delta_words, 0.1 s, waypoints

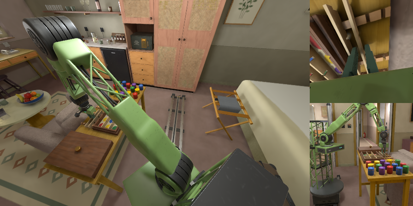R -544 730 559, 0 100 0, -97 0 24, 20. Base. Camera 754, 0 70 72, 100 0 0

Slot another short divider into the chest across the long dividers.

R down 2 near 1 tipaway 0 B500500500
